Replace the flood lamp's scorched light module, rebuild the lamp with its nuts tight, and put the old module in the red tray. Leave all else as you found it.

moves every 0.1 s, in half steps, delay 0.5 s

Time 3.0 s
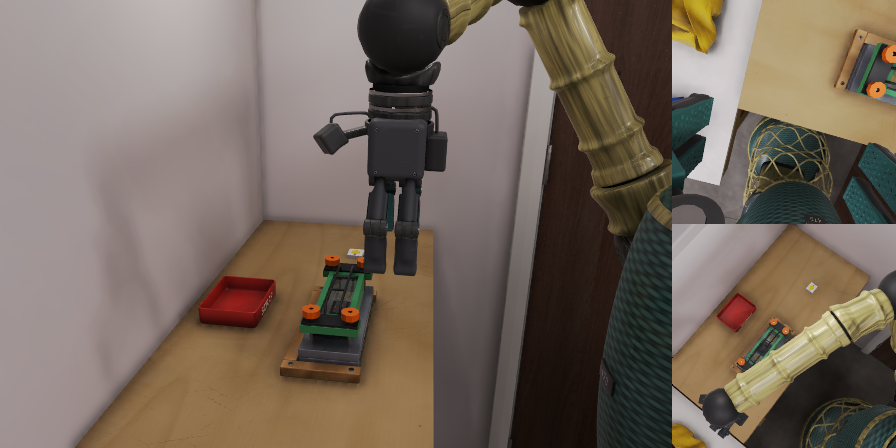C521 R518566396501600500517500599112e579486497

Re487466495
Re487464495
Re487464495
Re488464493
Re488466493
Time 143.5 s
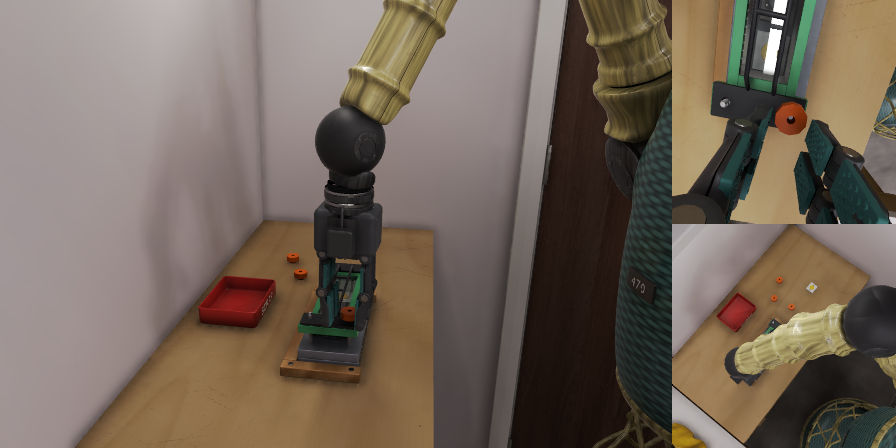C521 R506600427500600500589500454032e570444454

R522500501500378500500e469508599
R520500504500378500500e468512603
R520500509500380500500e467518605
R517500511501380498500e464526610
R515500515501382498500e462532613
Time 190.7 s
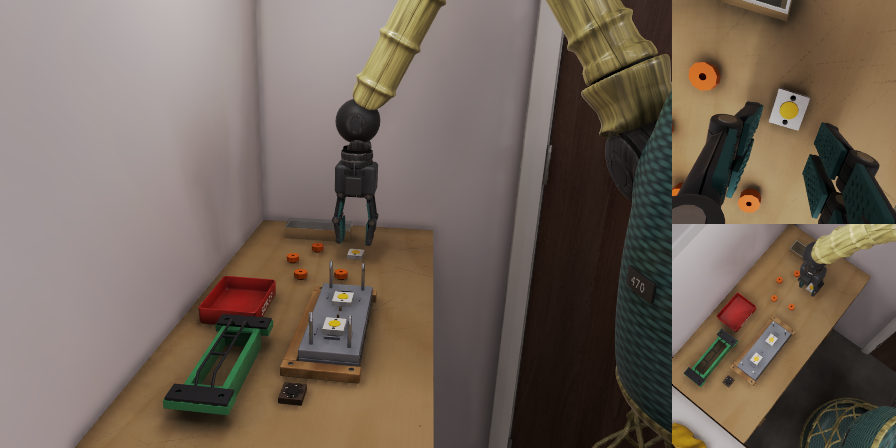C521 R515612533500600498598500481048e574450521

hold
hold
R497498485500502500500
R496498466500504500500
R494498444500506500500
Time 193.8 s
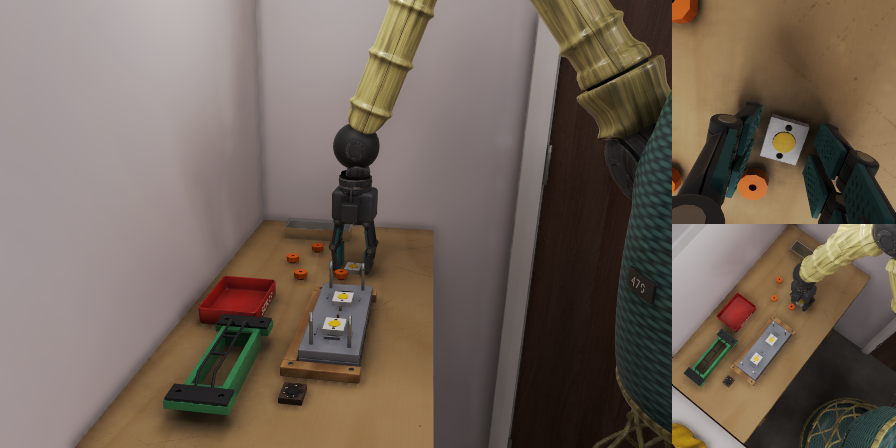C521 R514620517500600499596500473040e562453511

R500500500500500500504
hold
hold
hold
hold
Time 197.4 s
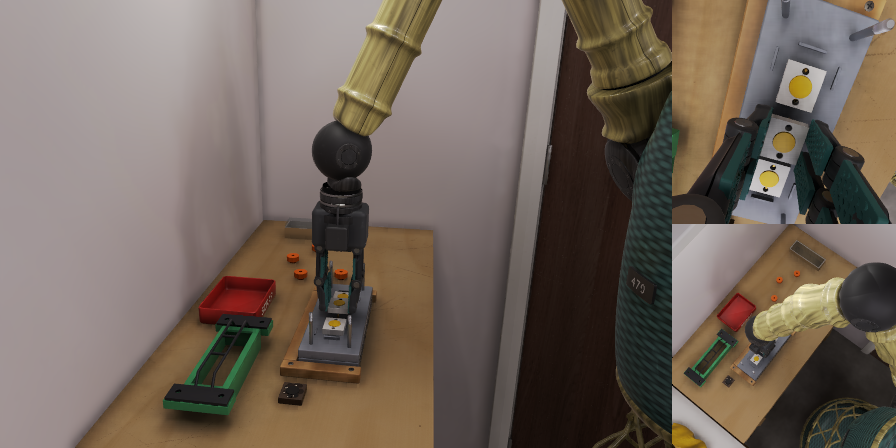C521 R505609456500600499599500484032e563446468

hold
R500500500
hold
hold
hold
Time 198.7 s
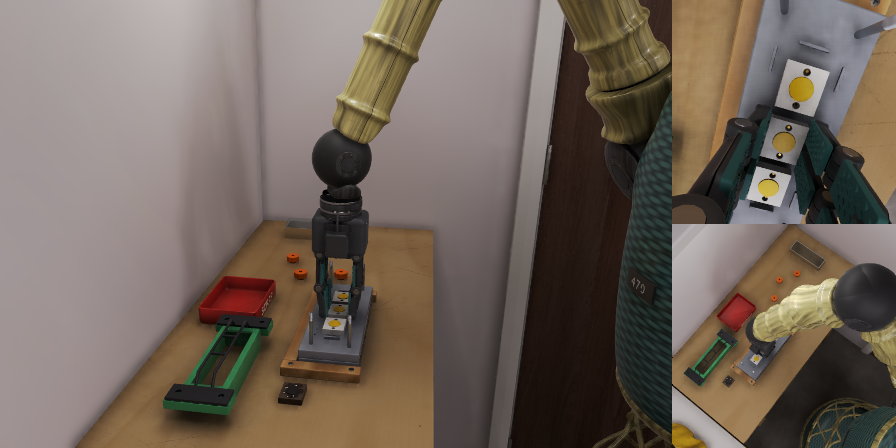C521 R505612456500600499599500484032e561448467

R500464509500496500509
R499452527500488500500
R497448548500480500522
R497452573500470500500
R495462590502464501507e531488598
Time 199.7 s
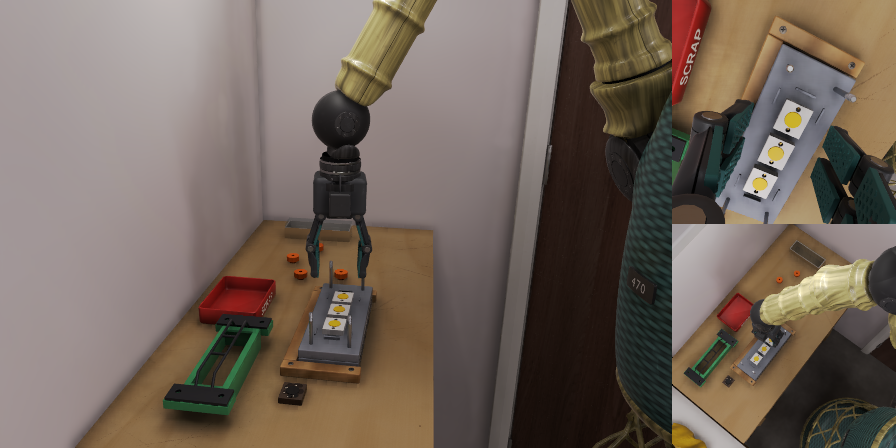C521 R505599468500600499600500502066e571442479

R494518604502458501500e509530598
R493518605503458499500e513534598
R494518604503458499500
R494516604502458501500
R495514590502462501500
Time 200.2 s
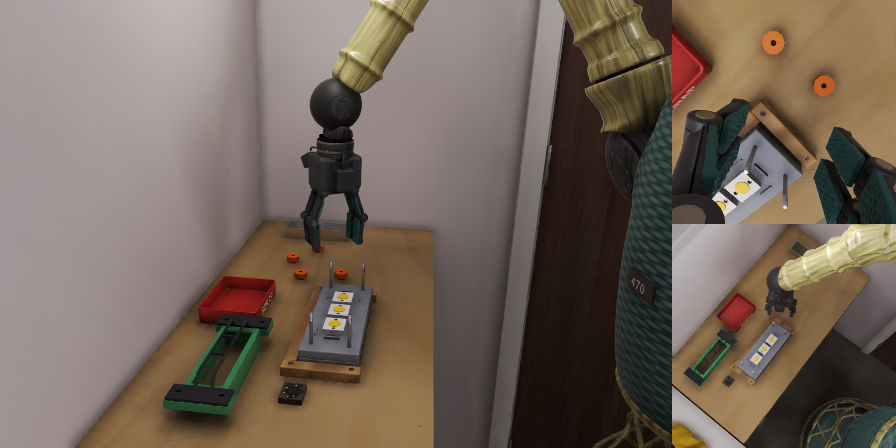C521 R503599499500600499590501544068e576446514

R497508553502478501500e512522545
Re502506513
hold
hold
hold
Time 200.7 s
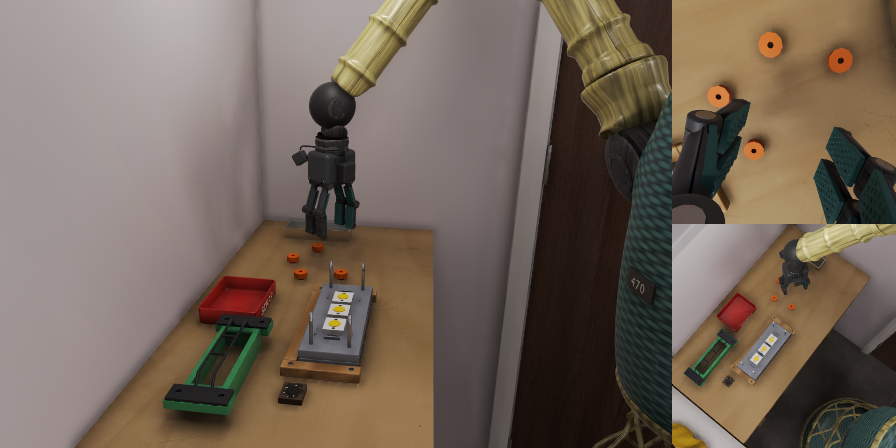C521 R502603524500600498569501573068e580454536

hold
R500500500
hold
hold
R500500500
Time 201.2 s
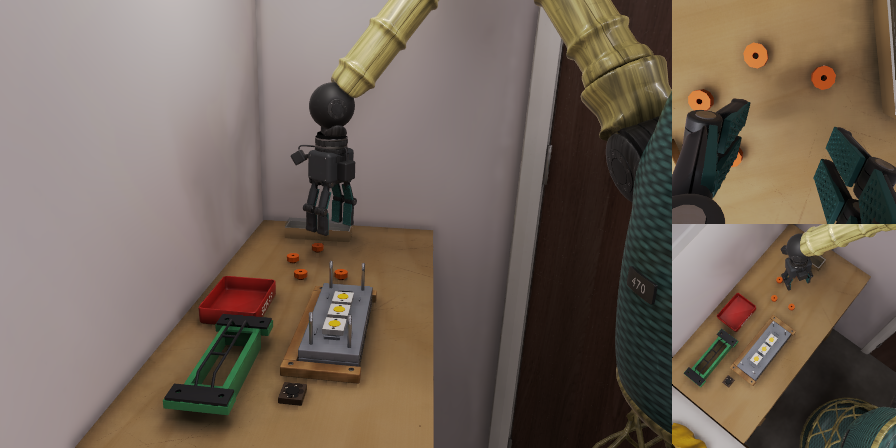C521 R502604528500600499564501577068e582457541

hold
hold
Re491492479
R501500498e481480451
Re476474435
Re476476435
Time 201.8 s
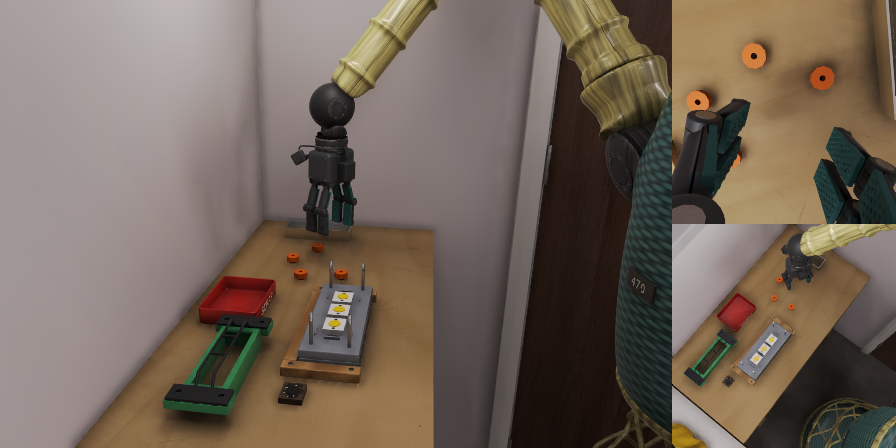C521 R502604528500600499564501577068e582457541

Re475480437
Re477484438
Re477486438
Re476488439
Re477490442
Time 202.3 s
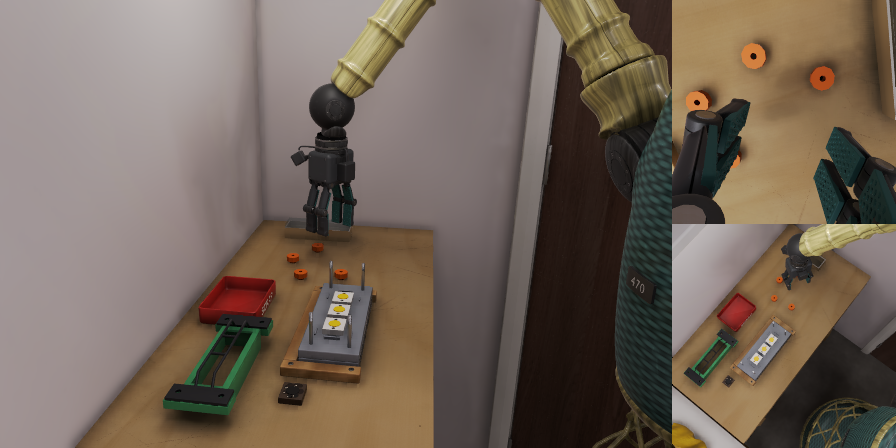C521 R502604528500600499564501576068e577452530

Re481494451
hold
hold
hold
R498506542501480498500
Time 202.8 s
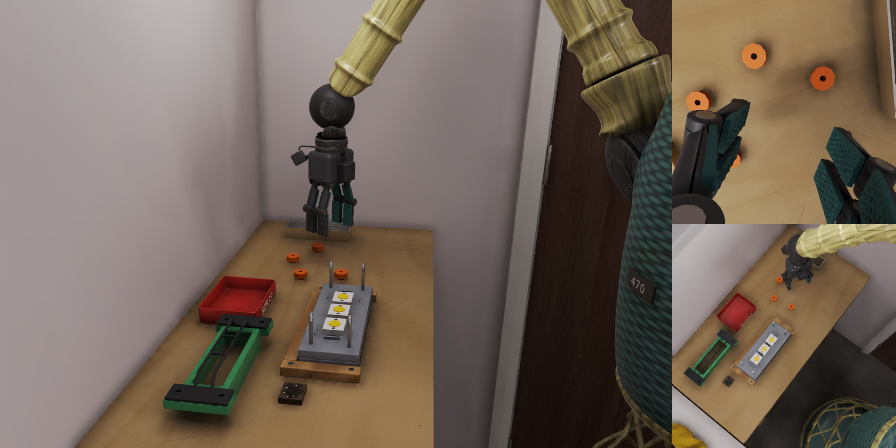C521 R502604528500600499565501576068e572449517

R494512583501462498500
R493518605500458500500
R494518608500458500500
R495514597502458501500
R495512590502460501500
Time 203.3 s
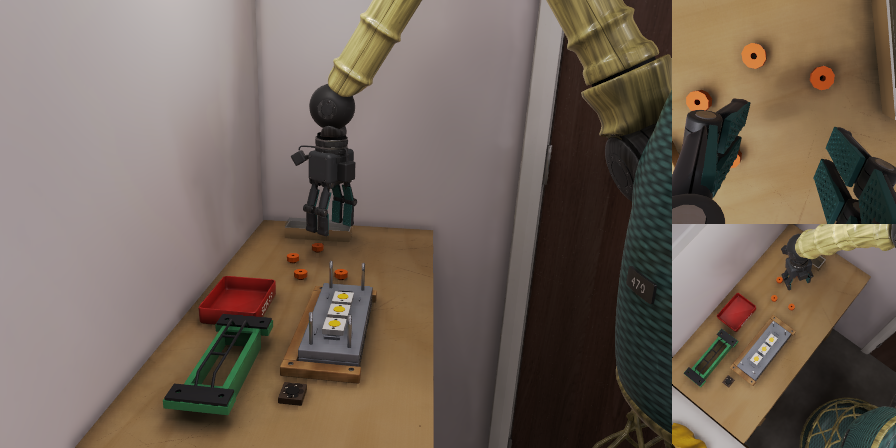C521 R502604529500600499563501578068e570449513

R496510571502470501500
R499508549502482501500
R499502522503490499500
hold
R500496496502500501500
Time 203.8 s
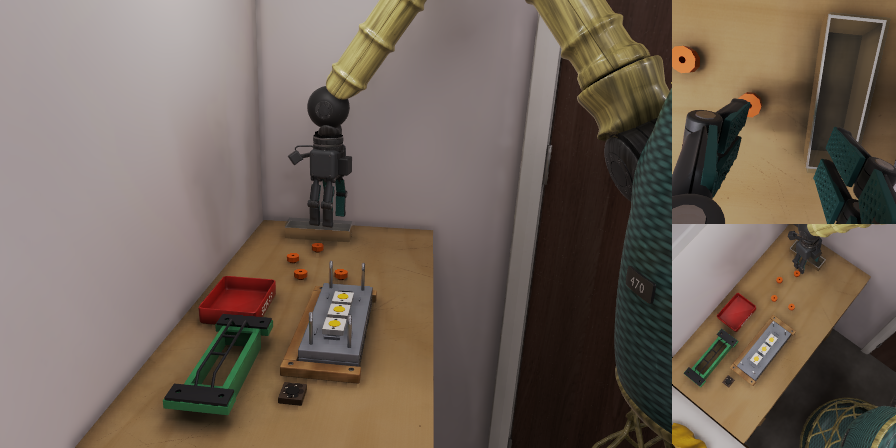C521 R500608553500600499532501595068e574457534

hold
hold
R494510499
R488518498e485516510
R485526499
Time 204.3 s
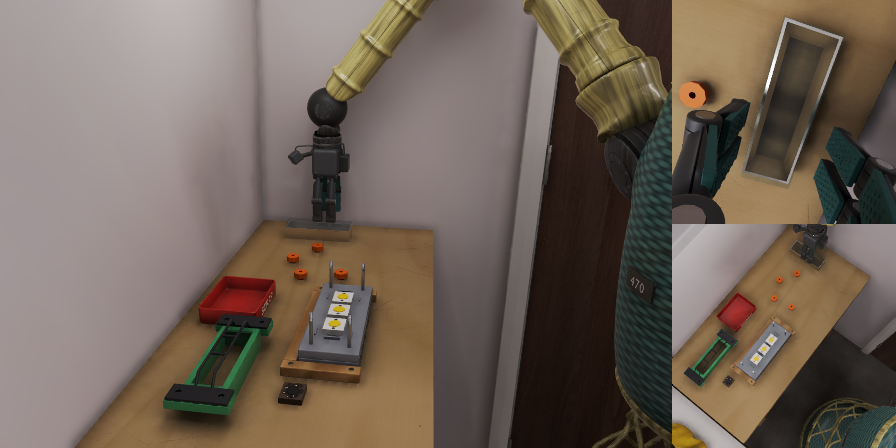C521 R500610565501600500516500599068e576461544

R484528500
R484524500
R489518499
R496508500
R500502500500500500478
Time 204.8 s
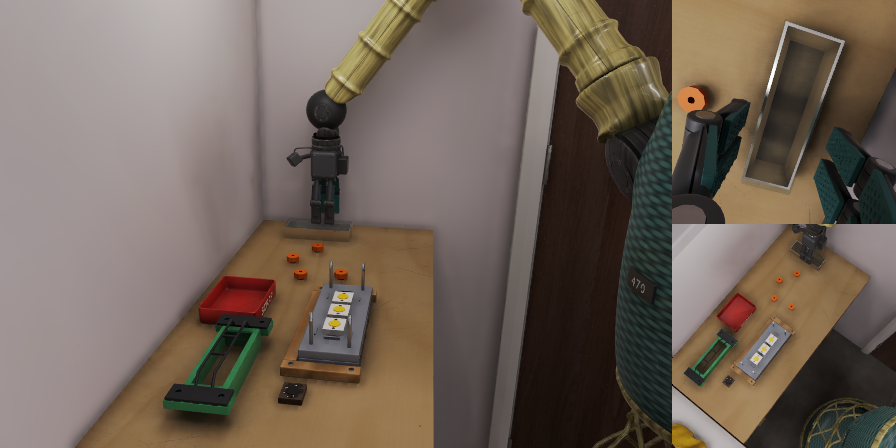C521 R499612564500600500516500599068e575463544

hold
hold
hold
R501498498
R501498498500500500494
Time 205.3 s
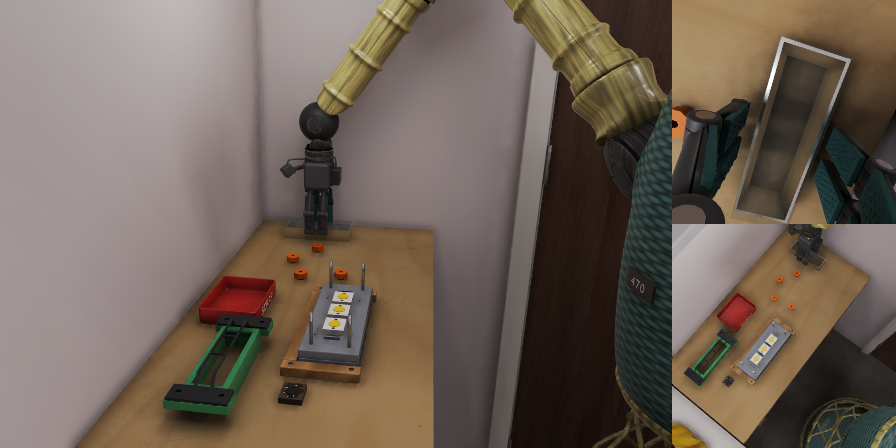C521 R495618565500600500516500599068e570467546

hold
hold
hold
hold
R501496498
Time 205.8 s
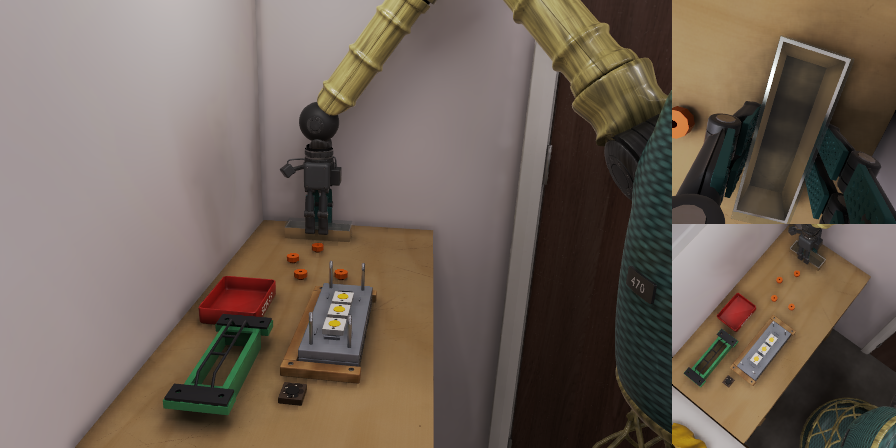C521 R496618565500600500516500599050e570467546

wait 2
R499498497
hold
R501496498
R501484498
R501472494500502500500
R503462481500508500500
R505460466500514500500
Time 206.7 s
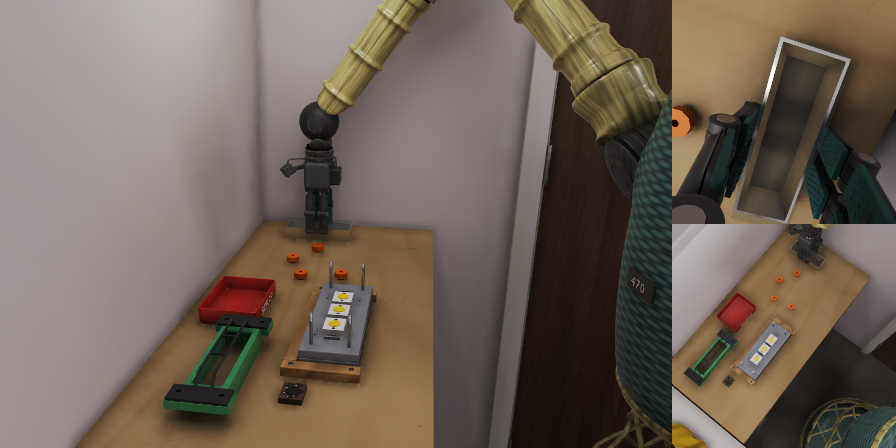C521 R496618565500600500516500599050e570467545

R507464445500522500500
R509470423500530500500
R509470407500536500500
R509470398500540500500
R510470396498540499500
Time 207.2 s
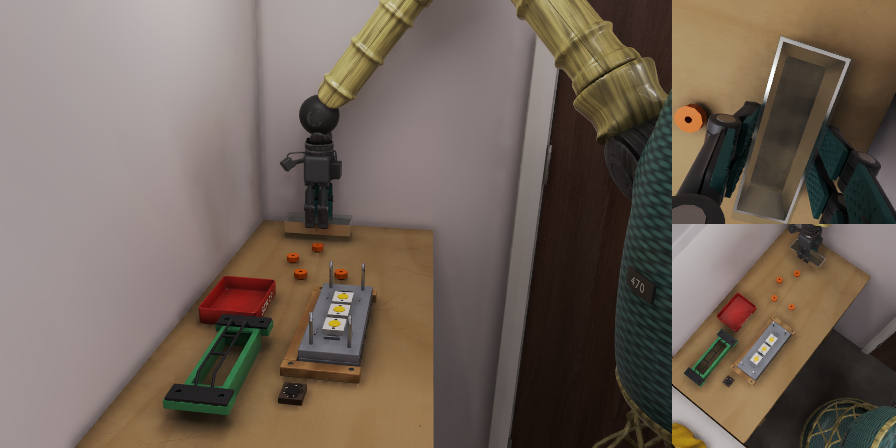C521 R496612562500600500520500598050e572462541

R512470397498540499500e503464413
R512470397498542499500
R512470397498542499500
R510470396498542499500
R510470396498542499500
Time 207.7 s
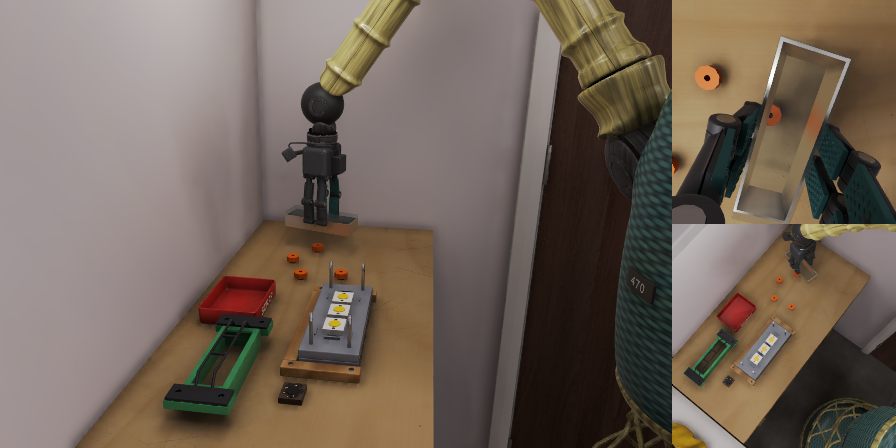C521 R498604540500600500549500587050e570451518

R511476395498542499500
R511482395497542501500
R511490395497542501500
R509494394498542499500
R512496393498542499500
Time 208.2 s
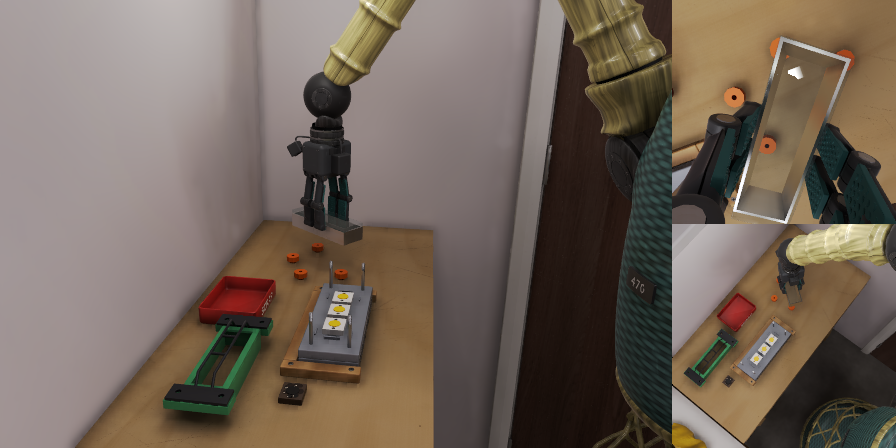C521 R500596513500600500579500561050e572442490

R510498392500544500500e519504401
R511498395500542500500e521506407
R510502401497538501500
R507510420497532501500e509506453
R505520439498524499500e495508479
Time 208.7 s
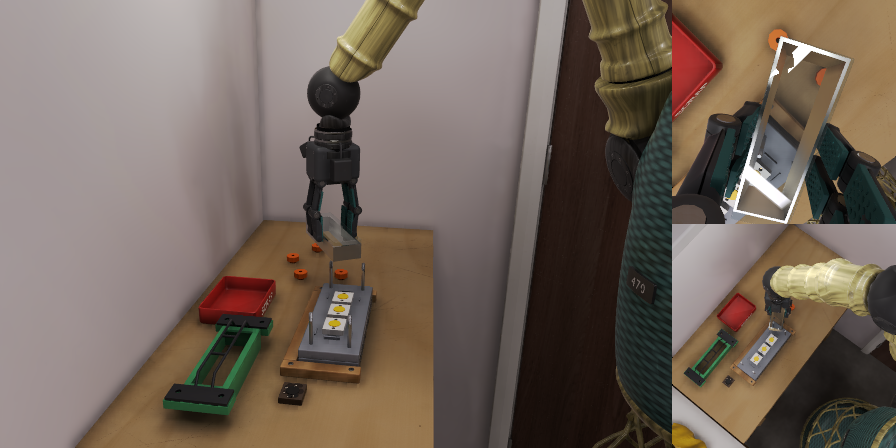C521 R503593488500600500596500529050e574440467

R503536461498516499500e478514490
R501550478497510501500e463520496
R501546489
R500534496
R500518500
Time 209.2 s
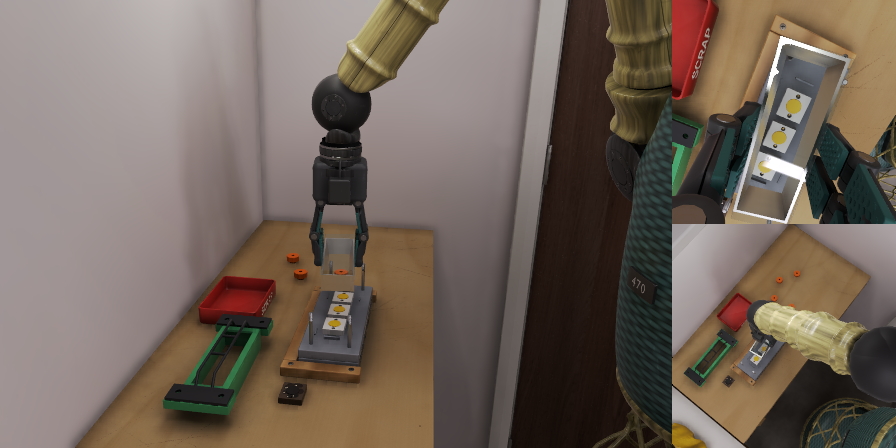C521 R505594460500600501600500491050e578443442

hold
hold
hold
R500500500
R498504499
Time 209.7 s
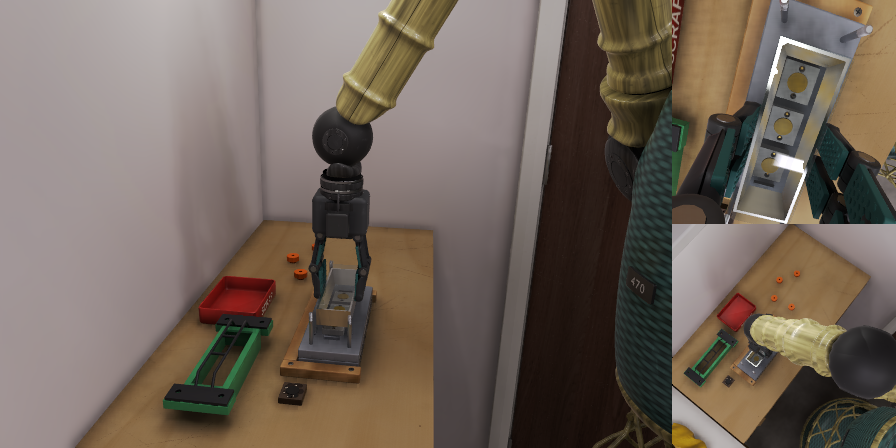C521 R505605456500600500599500484050e570447442

R498508499500502500500
R500508500
R500508500
R500508500
R500510500
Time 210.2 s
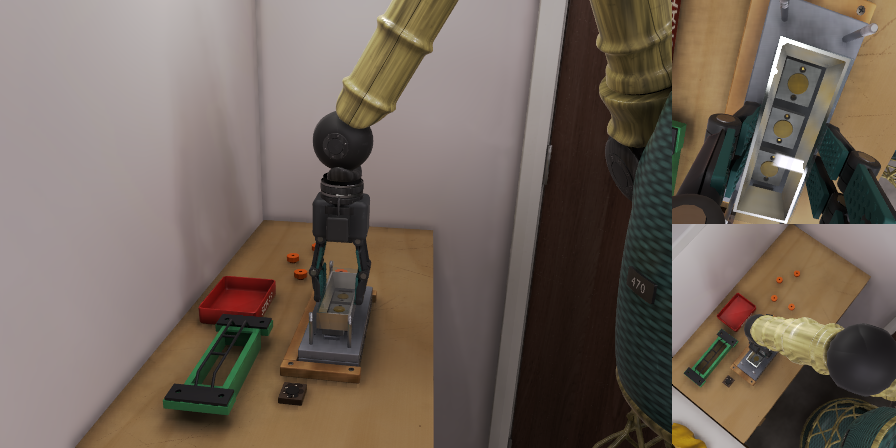C521 R505605456500600499599500485050e570447442

R501510498
R501506498
R500498500
hold
hold
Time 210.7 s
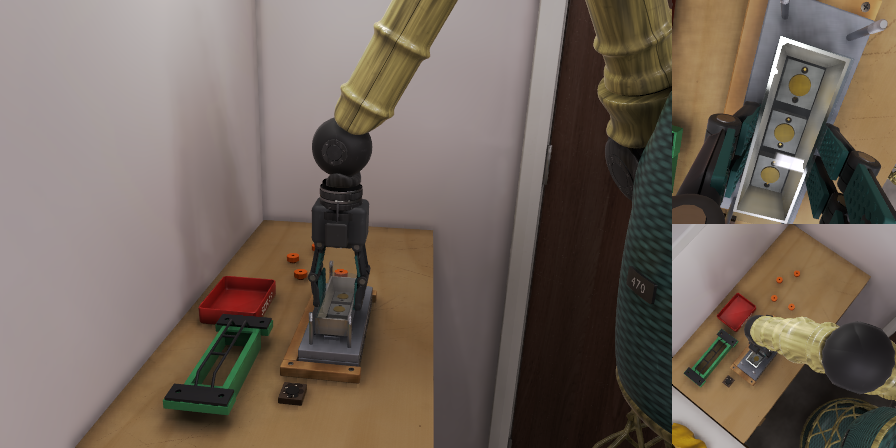C521 R505608456500600500599500484050e568448442

hold
hold
hold
R500500500500500500511
hold
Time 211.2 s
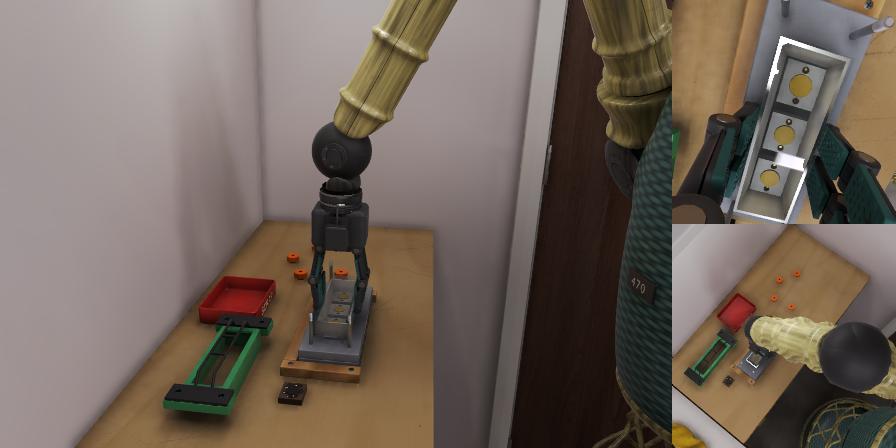C521 R505609456500600499599500484050e567449442

hold
hold
hold
R503488499
R501474498
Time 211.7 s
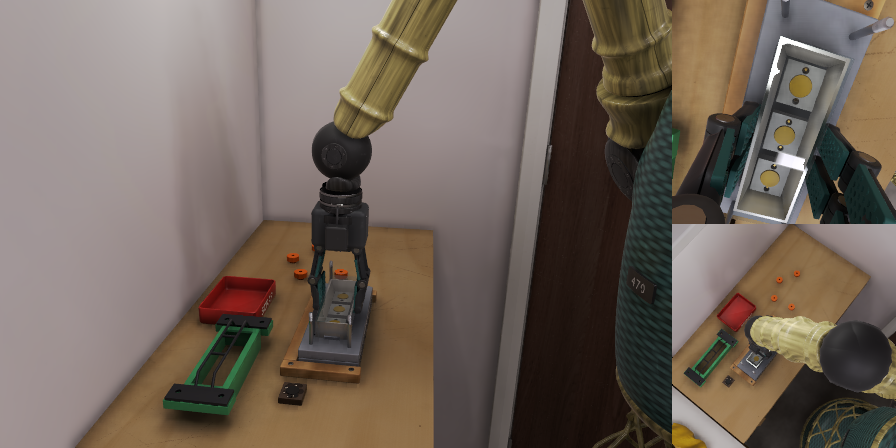C521 R505609456500600499599500484056e567449442

R496460495
R490454490500500500505e530484498
R475466475e512490511
R457482461500500500510e490502510
R440492447e473514508
R429494437500500500504e465522497
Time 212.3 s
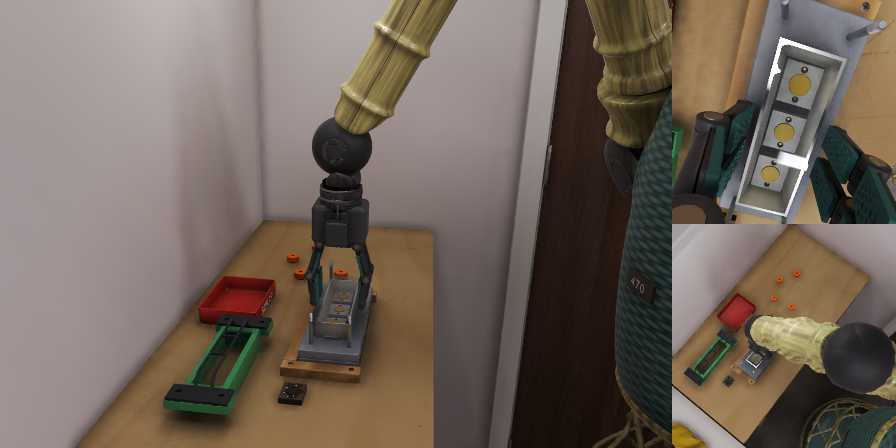C521 R505606456500600499599500484061e569447442

R427498433e458526498
R425500433e454528496
R427508433499500502503e449532502
R426514435e447538497
R429522437e445544493
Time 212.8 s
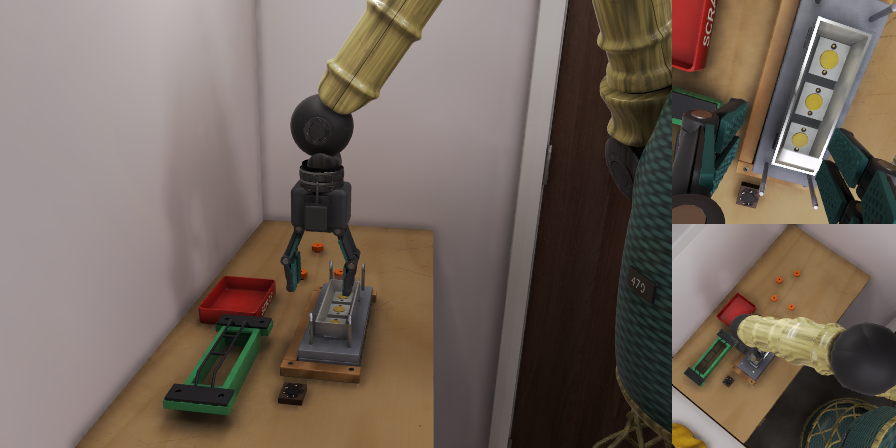C521 R496599448500600500599500484071e570446442

R436530441e442546498
R450528453
R464520469
R482510483
hold
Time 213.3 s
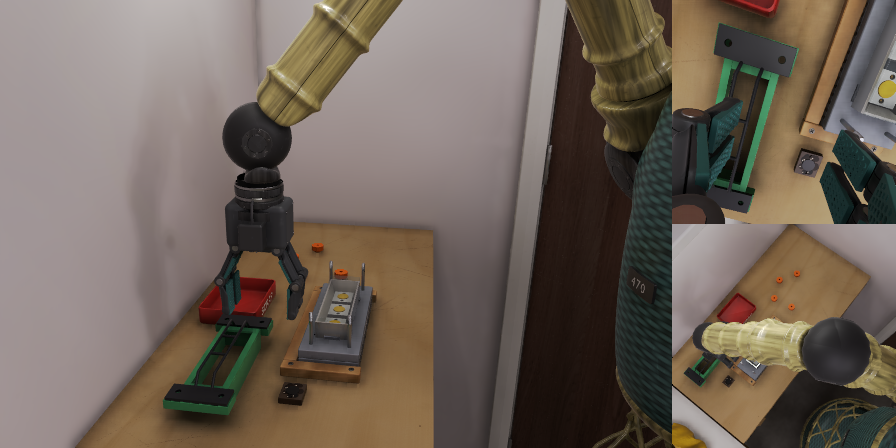C521 R476600430500600500599500484078e558455441

hold
hold
hold
R501516507
R502532517
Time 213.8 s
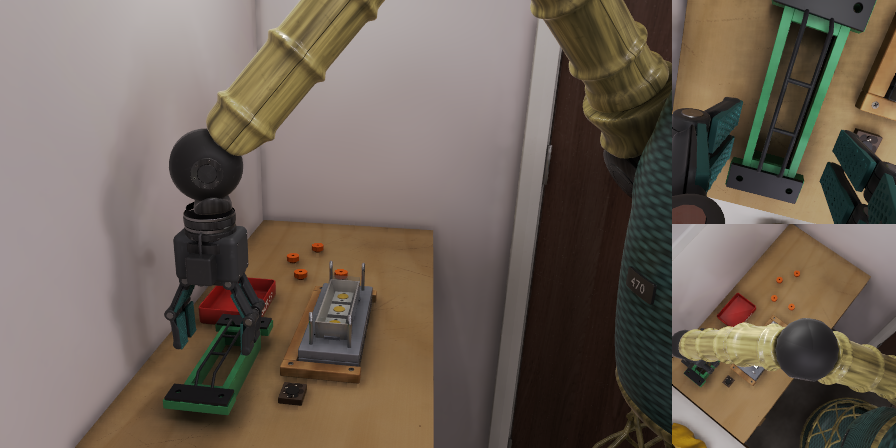C521 R464606419500600500599500484078e547464438

R503548524
R504552527
R505544521
R502528513
R502514505500500500500
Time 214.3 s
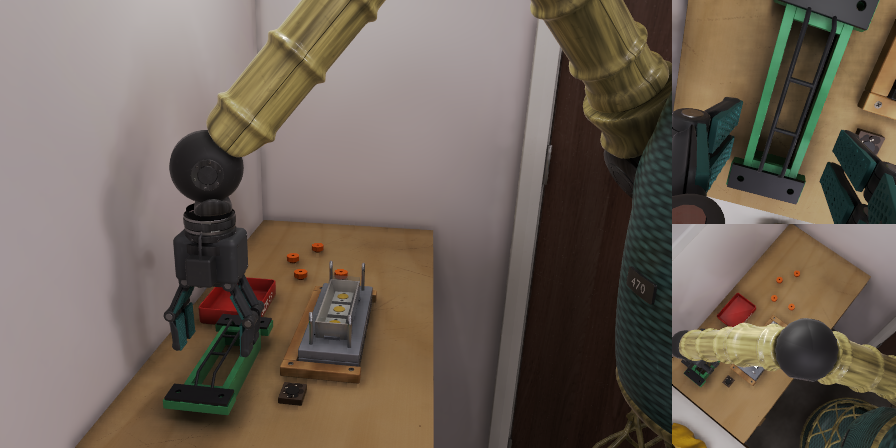C521 R464607420500600500599500484078e547464439

R502504501500500500483
hold
hold
R500498500
R500498500500500500494
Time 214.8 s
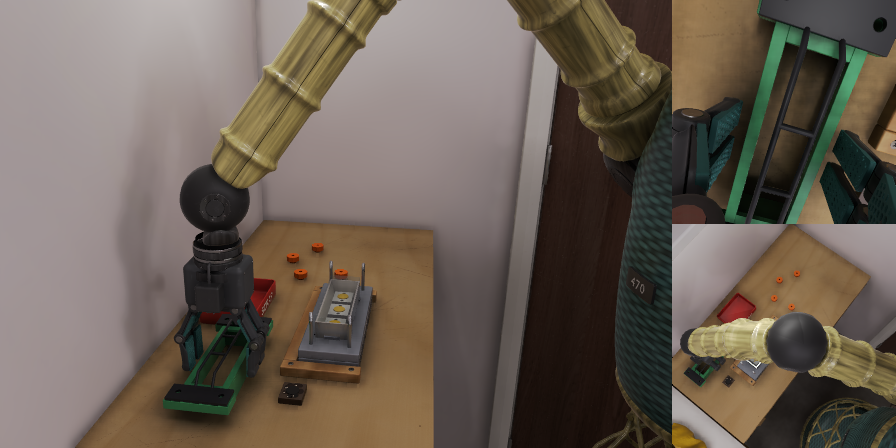C521 R464619426500600499599500484078e541469441

hold
hold
R500500500
R500500500500500500493
R500500500500500500504
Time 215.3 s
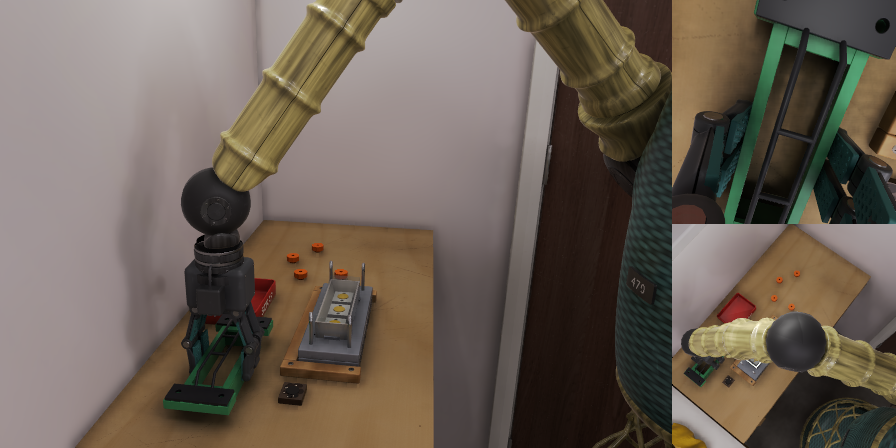C521 R465619426500600499599500484061e541469441

hold
hold
hold
hold
R502486501
R504470502
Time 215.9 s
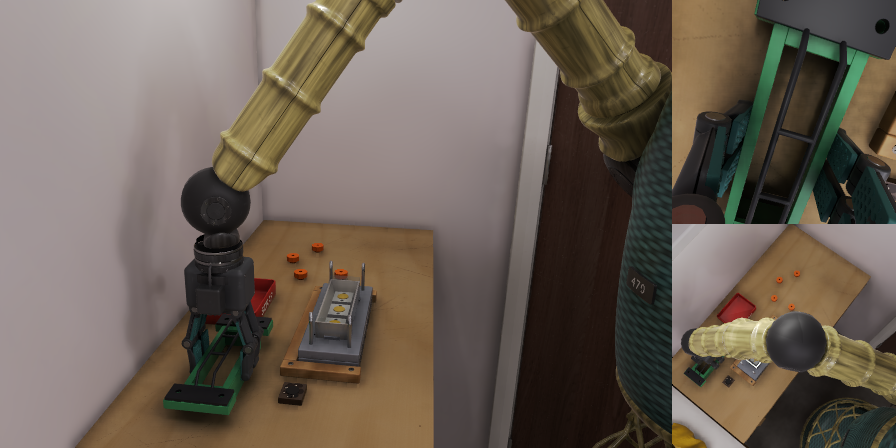C521 R464619426500600499599500484059e541469441

R511454508e523470517
R523446517
R538438527
R553434537
R562436545
R569442553
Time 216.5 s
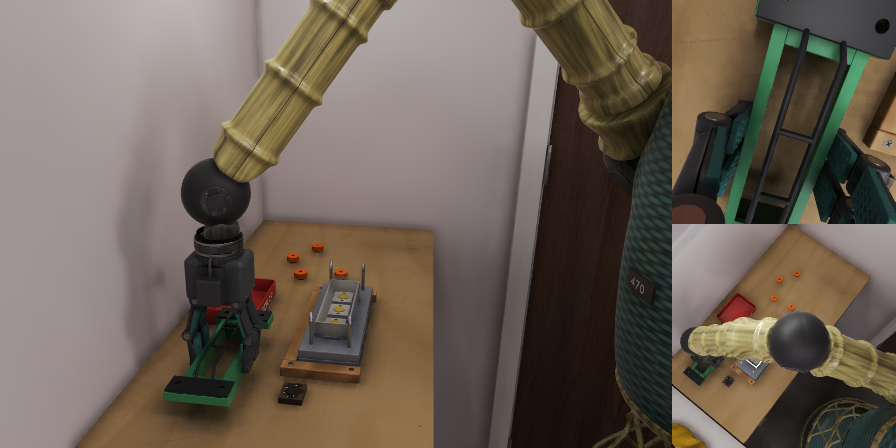C521 R465614427500600500599500484059e544466442

R575458559
R579472560e558456545
R581484561
R577490559
R567496549
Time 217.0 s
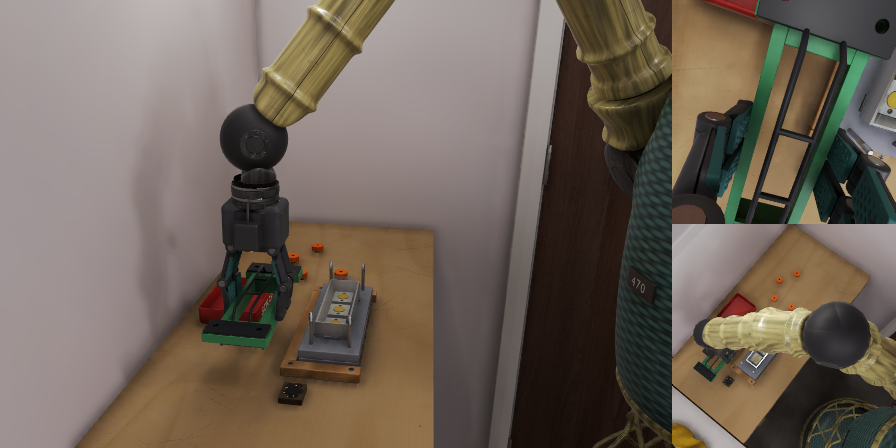C521 R480598437499600499599501484059e560451450

R551502536501498498500
R532518524
R517530514
R508534506
R502530501
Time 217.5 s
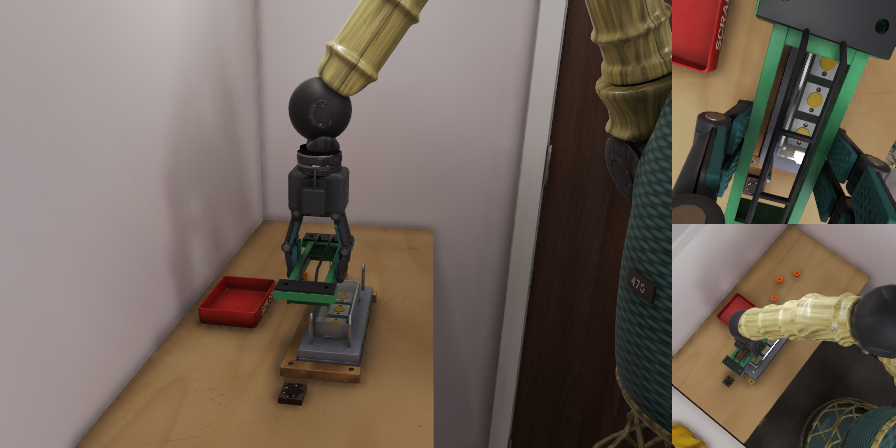C521 R499593451499600499599501484059e572442459

R501518498
hold
hold
hold
R500500500
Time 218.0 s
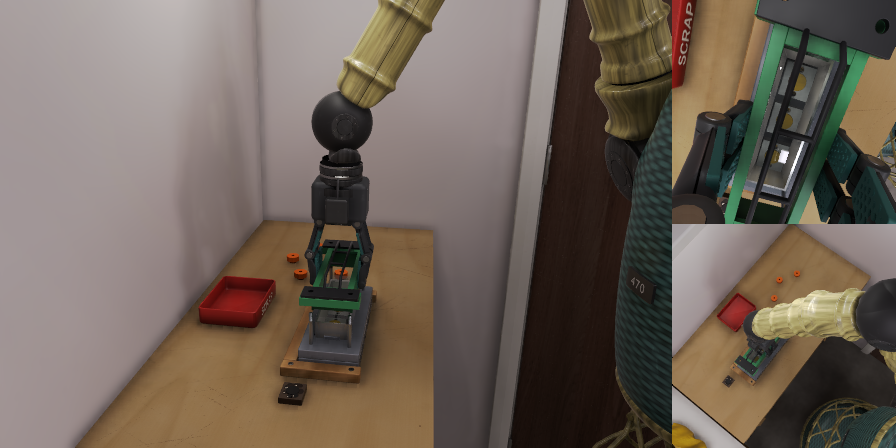C521 R505600456500600499599500485059e573441462

R500504500
R501508498
R501508498
R501508498
R500508500
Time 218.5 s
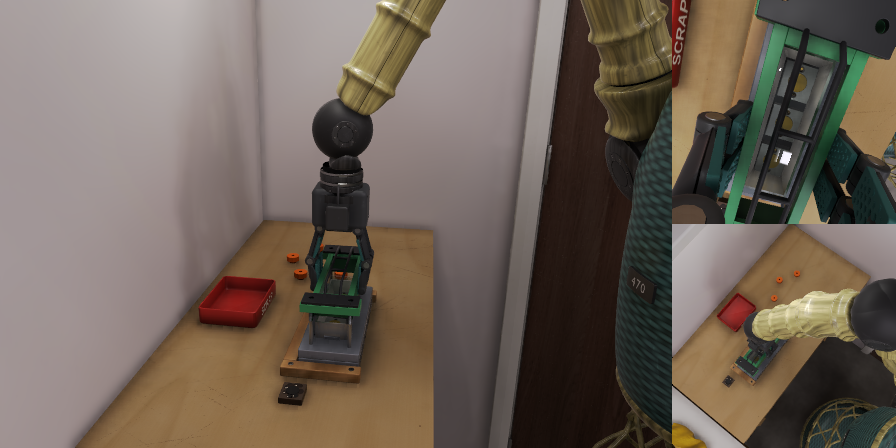C521 R505601456500600499599500485059e570442462

R500510500
R500510500
R501508498
R501508498
R500508500
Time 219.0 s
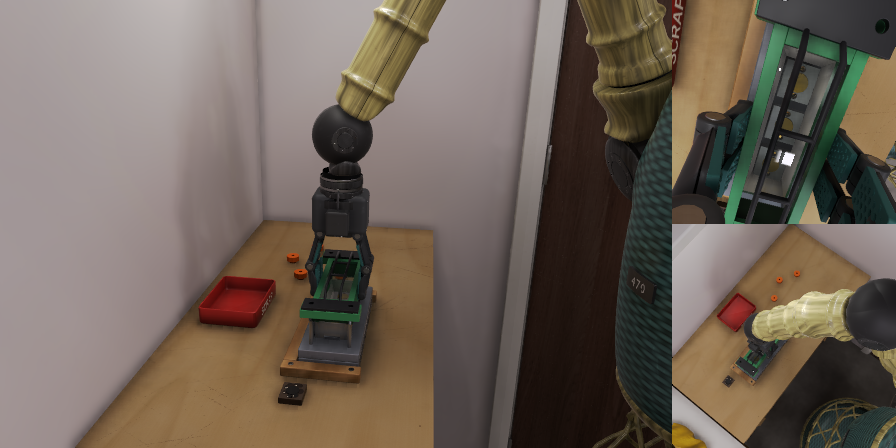C521 R505604456500600499599500484059e569443461

R500510500
R500510500
R501508498e490506506
R500508500
R500498500
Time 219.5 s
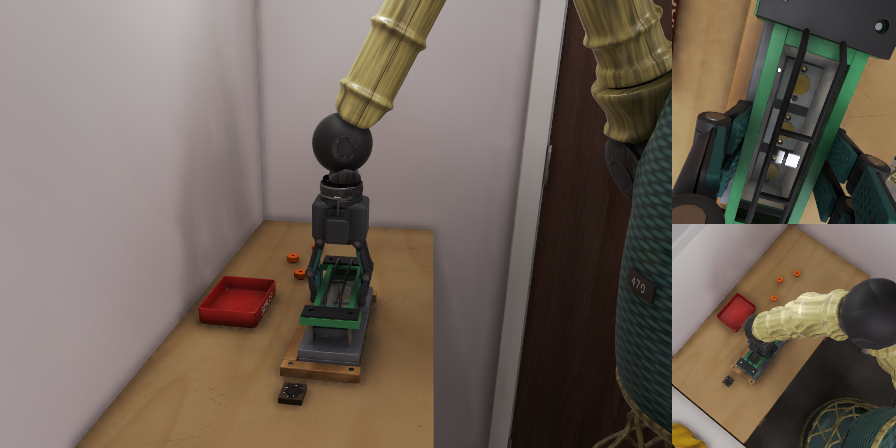C521 R505607456500600499599500484059e566445461

hold
hold
hold
hold
hold
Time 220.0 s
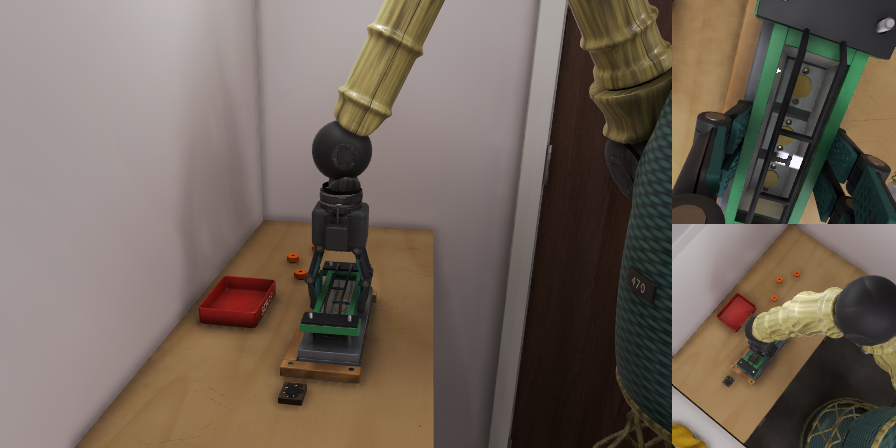C521 R505609456500600499599500485059e564446462

hold
R500494500
R500490500
hold
hold
hold
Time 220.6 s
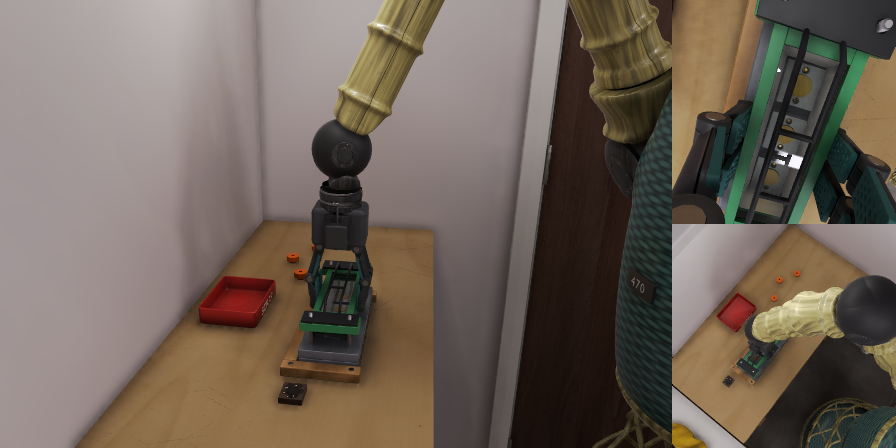C521 R505608456500600499599500485059e564446462

hold
hold
hold
hold
hold
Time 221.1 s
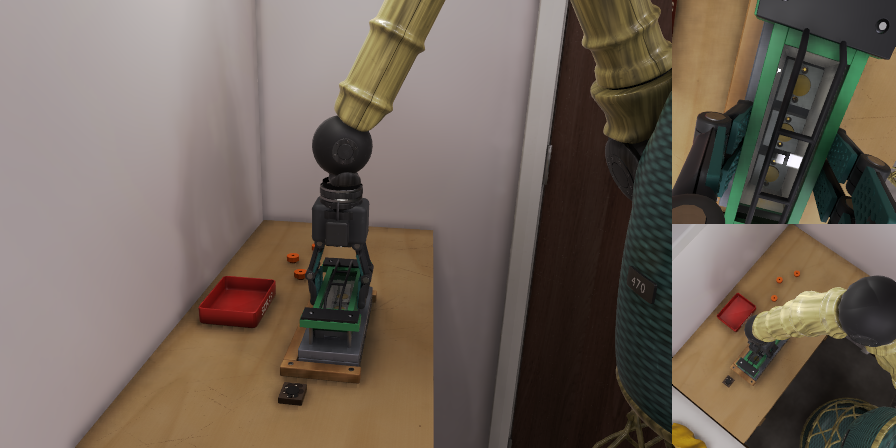C521 R505607456500600499599500485059e565445462

R502500501500502500500
R502504501
R500508500
R501508498
R501506498
R500506500
R500504500
R500498500
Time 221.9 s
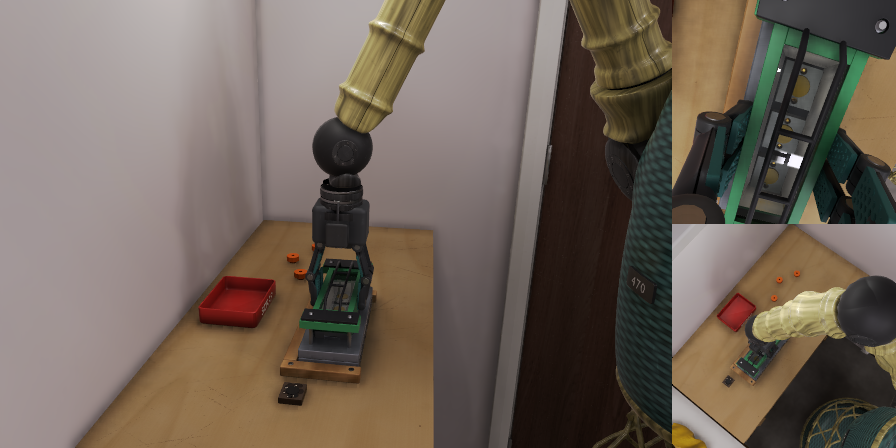C521 R505608456500600499599500484059e565446462

hold
hold
hold
hold
hold
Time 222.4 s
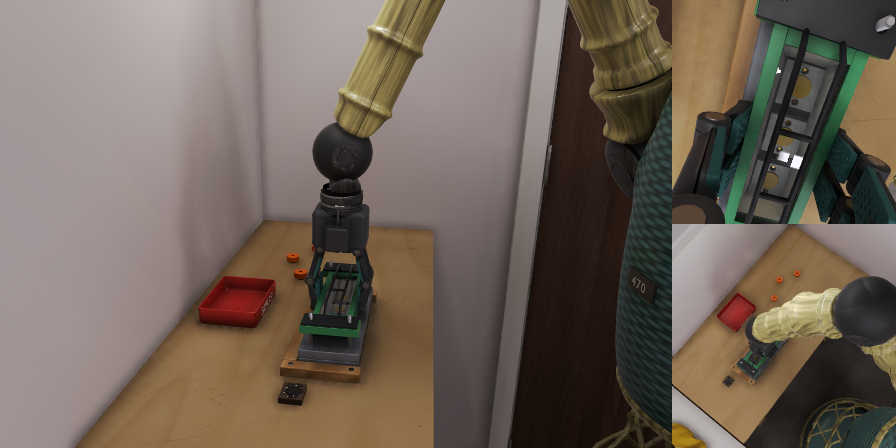C521 R505610456500600499599500484059e563446461

R500500500500500500511
hold
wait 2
R501496498
R503482499
R502466501
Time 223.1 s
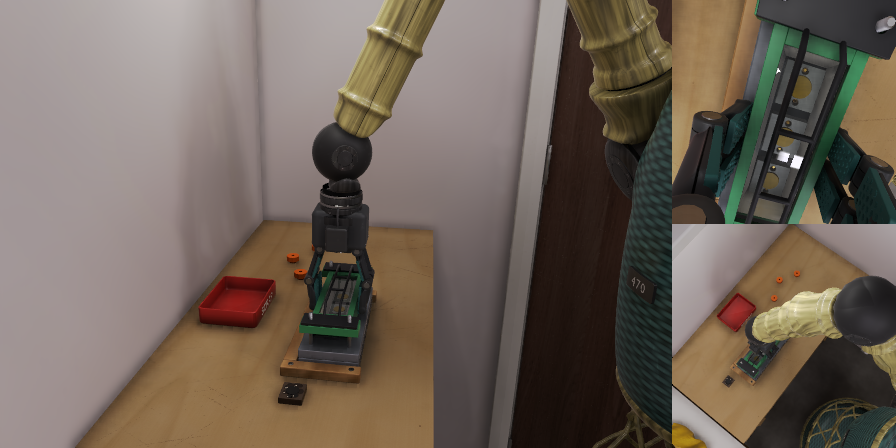C521 R505610456500600499599500484071e563447461

R501444503
R500434504500498500495
R498446517500494500500
R497468535500490500487
R492488562500484500500
R491502584500476500490e491502577
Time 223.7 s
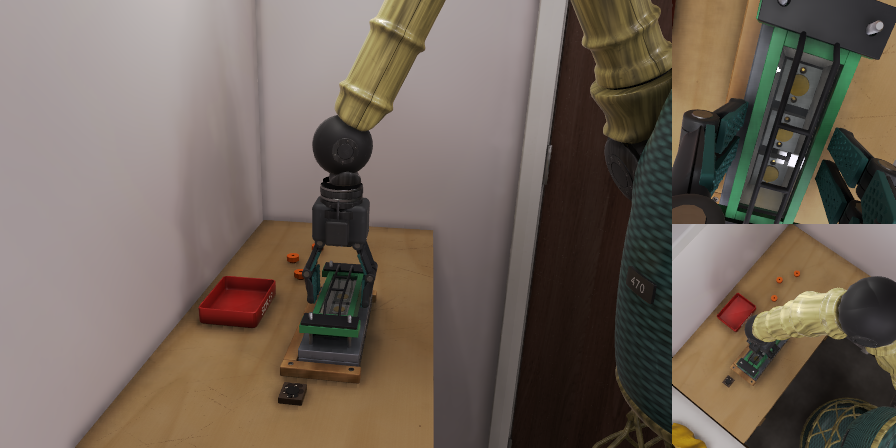C521 R505606456500600499599500484071e567444462

R491510597501472498500e484506589
R490512604503472499495e486510590
R490516604502472501500e488514586
R492520600502470501500e489518585
R490524599502470501500
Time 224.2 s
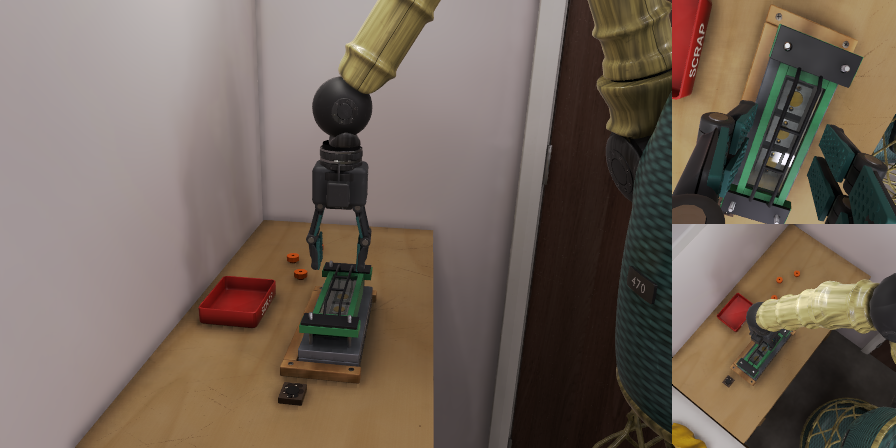C521 R505594463500600499600500491057e576439469

R487530600502472501500
R489532601502472501500
R490532599502472501500
R490532599502472501500e493534585
R491532597502472501500e495536586
